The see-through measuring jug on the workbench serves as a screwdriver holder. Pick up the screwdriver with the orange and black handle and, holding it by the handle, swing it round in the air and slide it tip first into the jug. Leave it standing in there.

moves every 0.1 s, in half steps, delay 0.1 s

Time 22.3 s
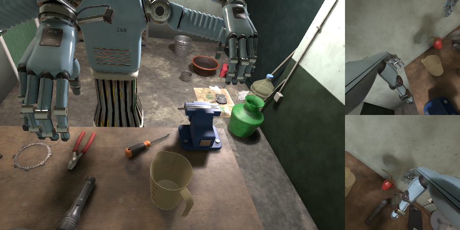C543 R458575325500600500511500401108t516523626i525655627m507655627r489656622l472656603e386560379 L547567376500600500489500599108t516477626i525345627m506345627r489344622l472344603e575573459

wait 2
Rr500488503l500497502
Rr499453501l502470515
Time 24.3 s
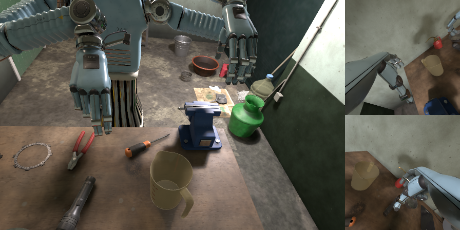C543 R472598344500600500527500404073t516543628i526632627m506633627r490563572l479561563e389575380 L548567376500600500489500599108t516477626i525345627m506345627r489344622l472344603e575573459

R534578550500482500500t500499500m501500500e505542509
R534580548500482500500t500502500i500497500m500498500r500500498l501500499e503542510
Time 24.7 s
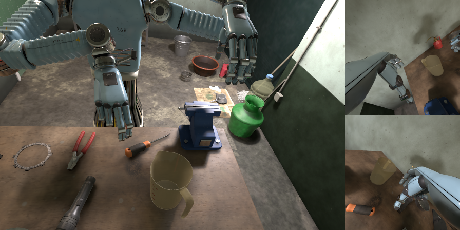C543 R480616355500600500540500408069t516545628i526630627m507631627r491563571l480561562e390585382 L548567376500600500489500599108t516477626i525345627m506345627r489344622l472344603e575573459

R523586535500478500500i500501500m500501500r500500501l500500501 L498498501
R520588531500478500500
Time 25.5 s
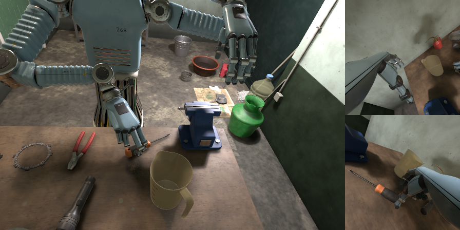C543 R485644363500600500560500420068t516546628i526631627m507632627r491563572l480561562e386599389 L547567376500600500489500599108t516477626i525345627m506345627r489344622l472344603e575573459

R497502499
hold
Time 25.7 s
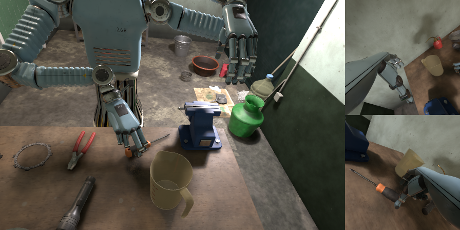C543 R485644362500600500560500420068t516546628i526631627m507632627r491563572l480561562e385599389 L547567376500600500489500599108t516477626i525345627m506345627r489344622l472344603e575573459

R500500500
hold
R500502500t500504500i500495500m500495500
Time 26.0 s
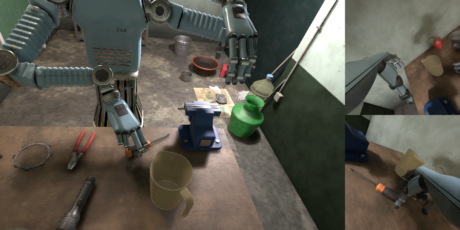C543 R485644362500600500560500420068t516546628i526631627m507632627r491563572l480561562e385599389 L547567376500600500489500599108t516477626i525345627m506345627r489344622l472344603e575573459

R500510500500498500500
R500520500t500504500i500495500m500495500
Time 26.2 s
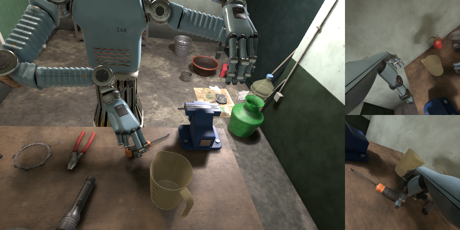C543 R485646362500600500561500421060t516550628i526626627m507627627r491563572l480561562e385599389 L547567376500600500489500599108t516477626i525345627m506345627r489344622l472344603e575573459

R500530500500498500500t500505500i500495500m500495500
R501534502i500495500m500495500
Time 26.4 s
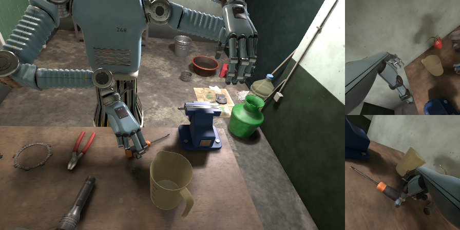C543 R485649362500600500561500421057t516551628i526625627m507625627r491563572l480561562e385601390 L547567376500600500489500599108t516477626i525345627m506345627r489344622l472344603e575573459

R501528502t500504500i500495500m500495500
R499520503500498500500t500504500i500495500m500495500
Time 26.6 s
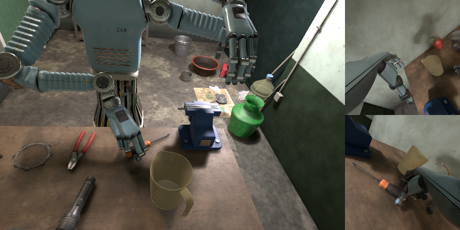C543 R485652362500600500562500421051t516554628i526621627m507622627r491563572l480561562e385603391 L547567376500600500489500599108t516477626i525345627m506345627r489344622l472344603e575573459

R498514501t500504499i500495500m500495500
R499508498t500504499i500495500m500495500
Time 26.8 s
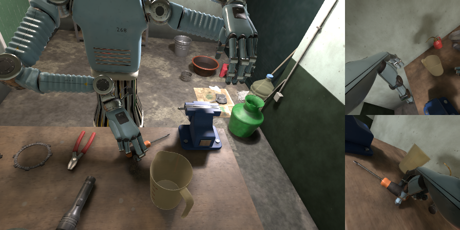C543 R485654362500600500562500422044t516557627i526617627m507618627r491563572l480561562e385604392 L547567376500600500489500599108t516477626i525345627m506345627r489344622l472344603e575573459

R500502500t500504499i500495500m500495500
Rt500505499i500495500m500495500
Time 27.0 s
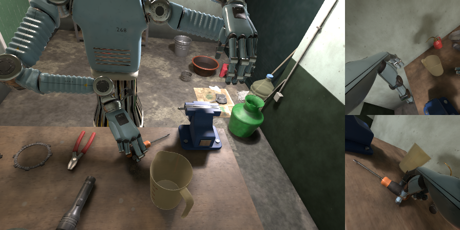C543 R485654362500600500562500422037t517561627i526614627m507615627r491563572l480561562e385604392 L547567376500600500489500599108t516477626i525345627m506345627r489344622l472344603e575573459

Rt500505499i500495500m500495500
Rt500505499i500495500m500495500
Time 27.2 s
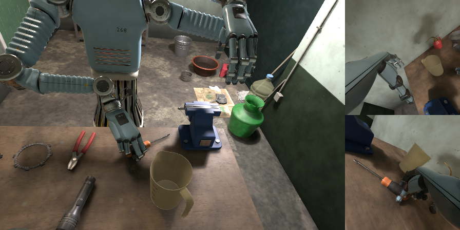C543 R485654362500600500562500422032t517564627i526613627m507612627r491563572l480561562e385604392 L547567376500600500489500599108t516477626i525345627m506345627r489344622l472344603e575573459

Rt499499500i499500500m500495500
Rt500503500i499498500m500499500
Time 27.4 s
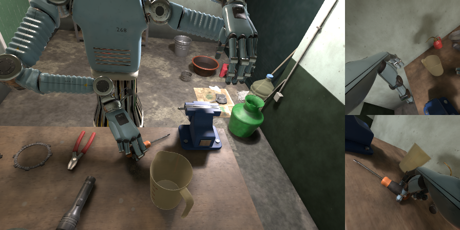C543 R485654362500600500562500422030t517565627i526613628m507610627r491563572l480561562e385604392 L547567376500600500489500599108t516477626i525345627m506345627r489344622l472344603e575573459

Rt500511499i499493499m500495499r500500497l500500498
Rt501516498i499490498m500493498r500499496l501500496
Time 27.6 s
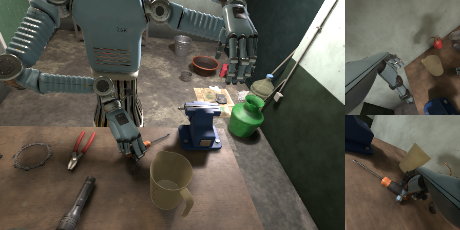C543 R485654362500600500562500422029t516566627i525613628m507610627r491563571l479561562e385604392 L547567376500600500489500599108t516477626i525345627m506345627r489344622l472344603e575573459

hold
Rt501514497i499488498m500490497r500500496l501500497
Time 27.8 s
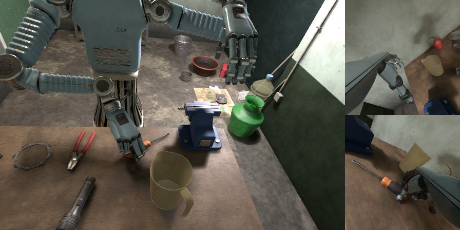C543 R485654362500600500562500422027t516568627i526613628m507610627r491562569l480561559e385604392 L547567376500600500489500599108t516477626i525345627m506345627r489344622l472344603e575573459

Rr500500496l501500497
Rr499500496l500500497
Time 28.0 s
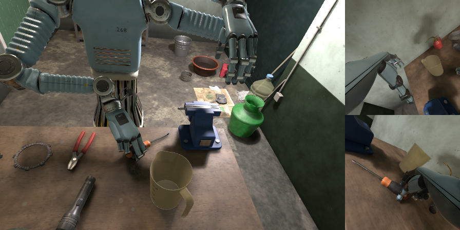C543 R485654362500600500562500422026t516568627i526612628m507610627r491562566l480561557e385604392 L547567376500600500489500599108t516477626i525345627m506345627r489344622l472344603e575573459

R500496500t501514497i498487497r499500496l500500497
R499480498498500501500
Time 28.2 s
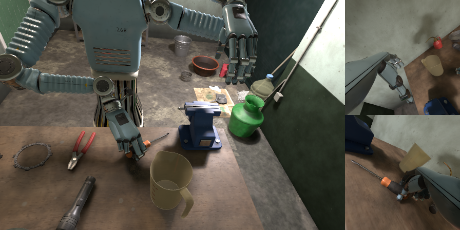C543 R485654362500600500562500422026t516568626i526612628m507610627r491561564l479561555e385604392 L547567376500600500489500599108t516477626i525345627m506345627r489344622l472344603e575573459

R499458496497498503500t501515497m499489497r500500496l500500497
R503438491490492509500t502515497l500501497e510452472
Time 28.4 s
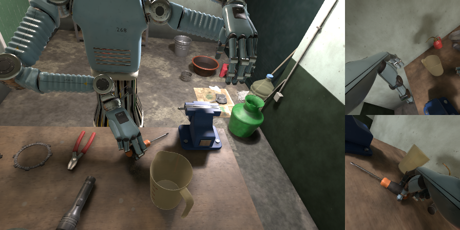C543 R485650362499600499563500422026t516568626i526612628m507610627r491561562l479561554e385601391 L547567376500600500489500599108t516477626i525345627m506345627r489344622l472344603e575573459

R512424484484488516500t502517497i498486497r500501497e522436462
R518414476481486521500t502519496i498485497m500488497l500501498
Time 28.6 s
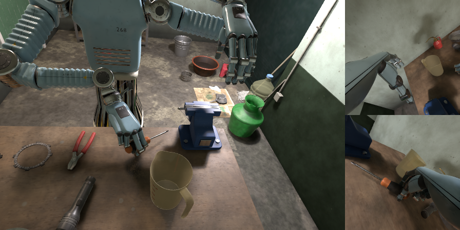C543 R486641360493599492566499425026t516568626i526612628m506610627r491561560l478562552e387594386 L547567376500600500489500599108t516477626i525345627m506345627r489344622l472344603e575573459

R525410471477484522500i498484496m500487496r499502499
R529410466477484520500r499502499
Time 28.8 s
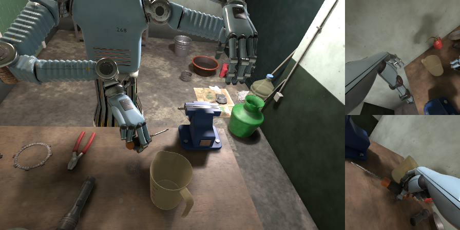C543 R488631356485597483571498429026t516569627i526612628m507610627r491562559l478563551e392587383 L547567376500600500489500599108t516477626i525345627m506345627r489344622l472344603e575573459

R530412461477484520500r499502499
R531414459477484520500e540424479
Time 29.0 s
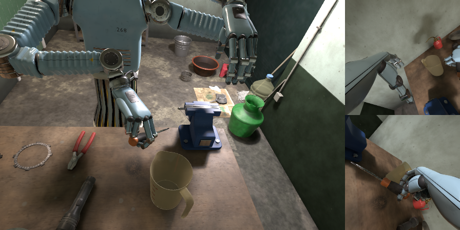C543 R492622351479594473575498434026t516569627i526612628m507610627r490563559l478563551e396579380 L547567376500600500489500599108t516477626i525345627m506345627r489344622l472344603e575573459

R533416458474484518500e535426485
R534416456474484517500e535434491
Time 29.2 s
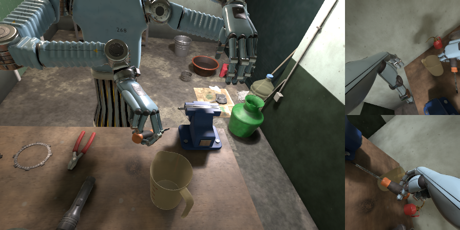C543 R495612346474589463579497439026t516569627i526612628m507610627r490563558l478563551e401570378 L547567376500600500489500599108t516477626i525345627m506345627r489344622l472344603e575573459

R534418456473484515500e530440495
R534422456473484515500
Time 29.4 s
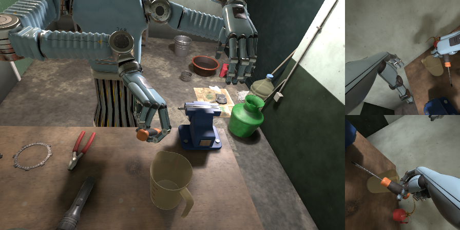C543 R499603340472583452583497445026t516569627i526612628m507610627r490563558l478563551e405563377 L547567376500600500489500599108t516477626i525345627m506345627r489344622l472344603e575573459

R536424453473484515500
R534428454473482513500
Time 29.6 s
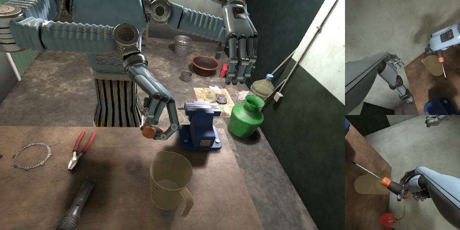C543 R503594335470576442587497450026t516569627i526612628m507610627r490563558l478563551e408558378 L547567376500600500489500599108t516477626i525345627m506345627r489344622l472344603e575573459

R533434458471482513500
R531440459470482511500
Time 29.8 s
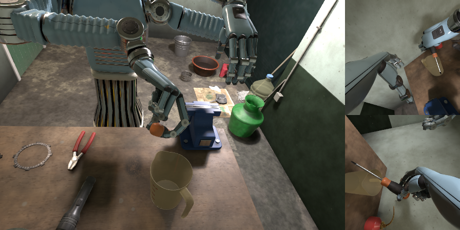C543 R507586329470567433590497457026t516569627i526612628m507610627r490564558l478563551e411553378 L547567376500600500489500599108t516477626i525345627m506345627r489344622l472344603e575573459

R529446459470482511500
R525456465469482510500
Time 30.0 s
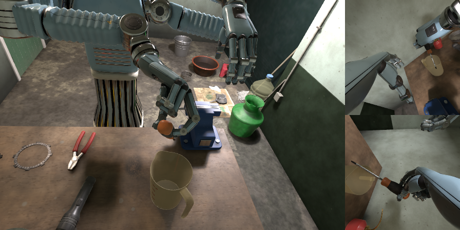C543 R511579324472558424593497463026t516569627i526612628m507610627r490564558l478563551e413551379 L547567376500600500489500599108t516477626i525345627m506345627r489344622l472344603e575573459

R522464470471482509500
R517474474471482509500e501488502
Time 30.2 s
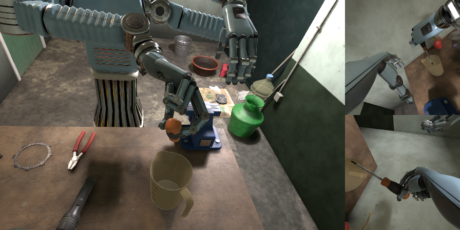C543 R514575320475548416595497470026t516569627i526612628m507610627r490564558l478563551e414549379 L547567376500600500489500599108t516477626i525345627m506345627r489344622l472344603e575573459

R512484479469482510500e494500500
R508492485473484506500t503519495r500501499e491512497 Le499502498
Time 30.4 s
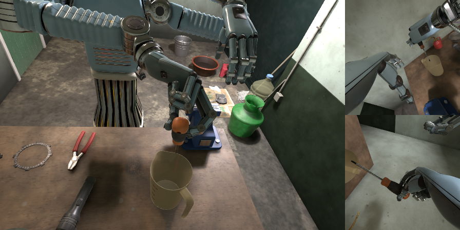C543 R515572318479537409597497477026t516569627i526612628m507610627r490564558l478563551e414549379 L547567376500600500489500599108t516477626i525345627m506345627r489344622l472344603e575573458

R503502491478486505500
R501504496482490503500
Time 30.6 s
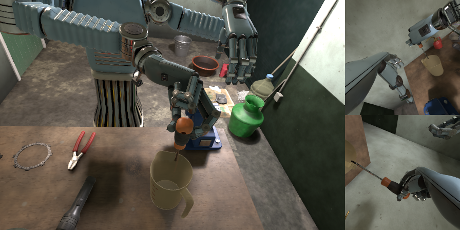C543 R516572316484528406598497482026t517569626i526612628m507610627r490564558l478563551e413550379 L547567376500600500489500599108t516477626i525345627m506345627r489344622l472344603e575573458

R498508501489492504500
R498502501494496502500
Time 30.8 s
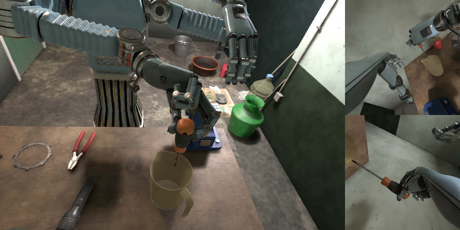C543 R516572316486524404599498485026t517569626i526613628m507610627r490564558l478563551e412552378 L547567376500600500489500599108t516477626i525345627m506345627r489344622l472344603e575573458

R498502501496498501500
hold
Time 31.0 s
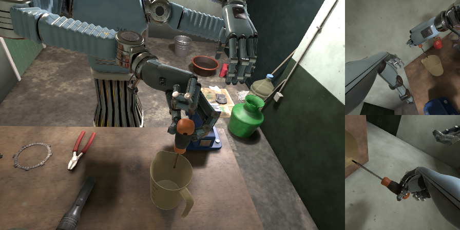C543 R516572316487522403599498486026t517569626i526613628m507610627r490564558l478563551e412552378 L547567376500600500489500599108t516477626i525345627m506345627r489344622l472344603e575573458

hold
hold
